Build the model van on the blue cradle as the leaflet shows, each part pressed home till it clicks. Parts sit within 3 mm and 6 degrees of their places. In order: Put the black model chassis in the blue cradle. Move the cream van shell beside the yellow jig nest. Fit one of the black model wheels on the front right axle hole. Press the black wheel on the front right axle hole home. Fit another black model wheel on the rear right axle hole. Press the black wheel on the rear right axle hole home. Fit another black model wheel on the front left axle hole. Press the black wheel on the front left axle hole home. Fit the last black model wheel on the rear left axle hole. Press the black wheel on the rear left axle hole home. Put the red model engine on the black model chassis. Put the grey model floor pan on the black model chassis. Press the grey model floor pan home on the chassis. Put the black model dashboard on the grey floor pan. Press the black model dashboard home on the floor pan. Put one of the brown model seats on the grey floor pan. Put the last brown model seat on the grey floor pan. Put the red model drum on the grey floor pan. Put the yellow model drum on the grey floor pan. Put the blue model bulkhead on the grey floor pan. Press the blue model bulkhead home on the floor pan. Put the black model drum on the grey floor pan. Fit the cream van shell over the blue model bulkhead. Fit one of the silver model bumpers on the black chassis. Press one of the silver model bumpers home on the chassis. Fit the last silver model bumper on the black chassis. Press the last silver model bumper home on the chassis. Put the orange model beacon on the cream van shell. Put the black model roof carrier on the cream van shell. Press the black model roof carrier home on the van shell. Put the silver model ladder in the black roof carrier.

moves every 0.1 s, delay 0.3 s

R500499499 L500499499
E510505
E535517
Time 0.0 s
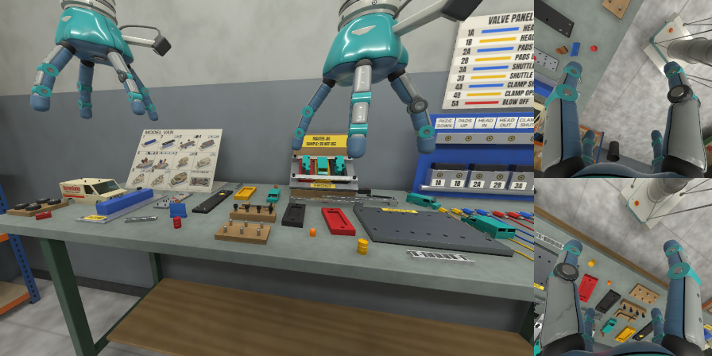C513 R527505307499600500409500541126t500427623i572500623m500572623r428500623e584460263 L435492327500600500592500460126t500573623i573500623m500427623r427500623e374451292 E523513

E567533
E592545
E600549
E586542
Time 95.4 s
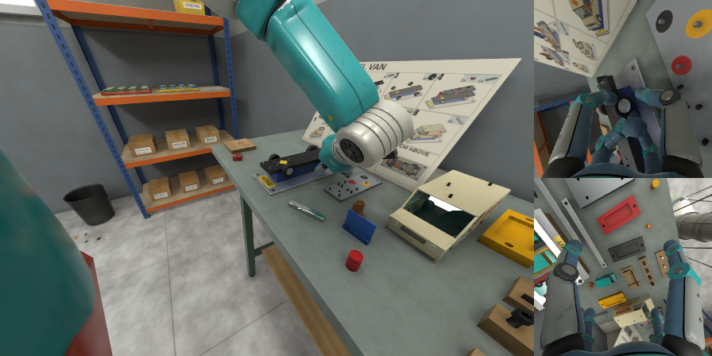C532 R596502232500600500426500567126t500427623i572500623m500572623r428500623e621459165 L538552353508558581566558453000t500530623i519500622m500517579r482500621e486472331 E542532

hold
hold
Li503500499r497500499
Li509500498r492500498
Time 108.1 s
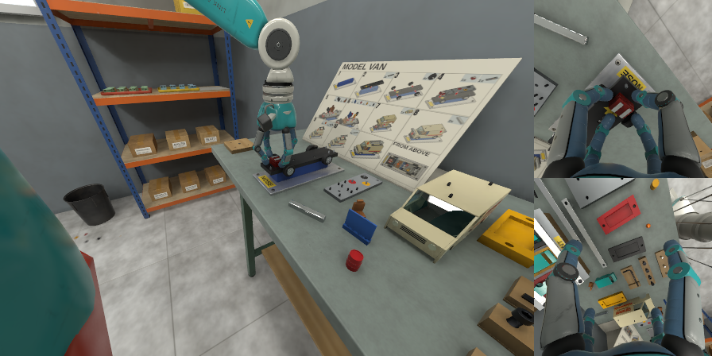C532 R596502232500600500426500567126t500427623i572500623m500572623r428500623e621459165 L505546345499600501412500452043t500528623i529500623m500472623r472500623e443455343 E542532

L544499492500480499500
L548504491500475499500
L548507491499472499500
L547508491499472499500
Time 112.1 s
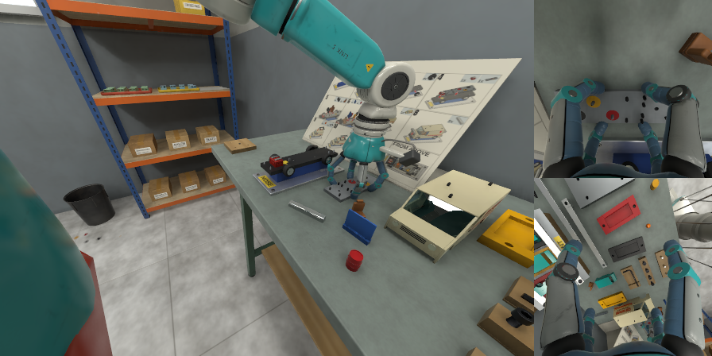C532 R596502232500600500426500567126t500427623i572500623m500572623r428500623e621459165 L550562338500600501472501404068t500540622i540500622m500459622r459500622e487474331 E542532

L483460510
L472464518
L463472525
L461481526
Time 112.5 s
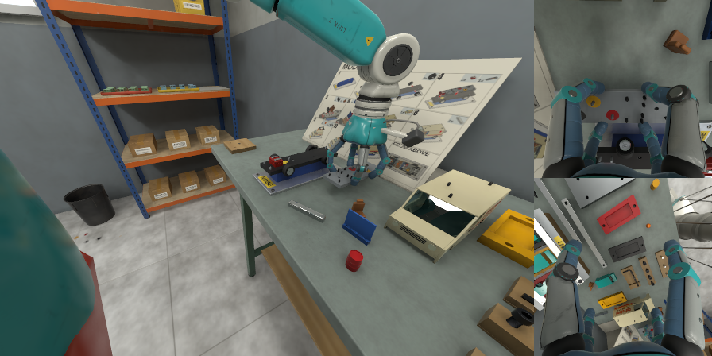C532 R596502232500600500426500567126t500427623i572500623m500572623r428500623e621459165 L547549340500600500472500404067t500540622i540500622m500459622r460500622e481464334 E542532

L464489524e468490510
L469497521e474494507
L474502517
L484510510
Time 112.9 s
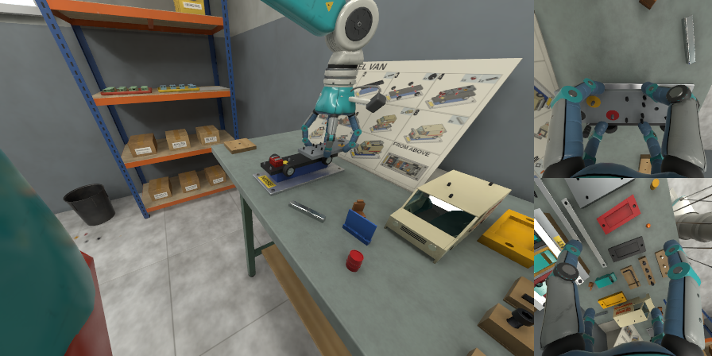C532 R596502232500600500426500567126t500427623i572500623m500572623r428500623e621459165 L531540351500600500472500404067t500540622i540500622m500459622r460500622e466457340 E542532

L493514504
L498509500
hold
R499498499
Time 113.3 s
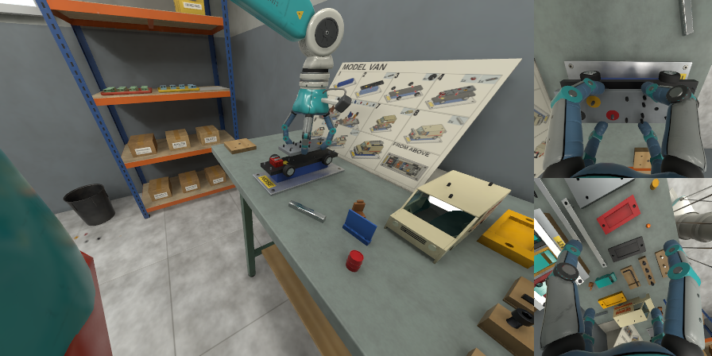C532 R596502232500600500426500567126t500427623i572500623m500572623r428500623e621459165 L524545356500600500472500404067t500540622i540500622m500459622r460500622e460459342 E542532

hold
L500499499
L499500498
L497501498
L497501499501500500500
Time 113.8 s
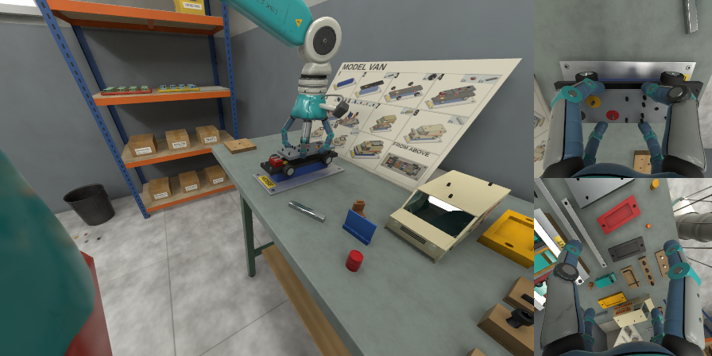C532 R596502232500600500426500567126t500427623i572500623m500572623r428500623e621459165 L523545356500600500472500404067t500540622i540500622m500459622r460500622e460459342 E542532

L499502499
L500502499
L500503499
L499502500
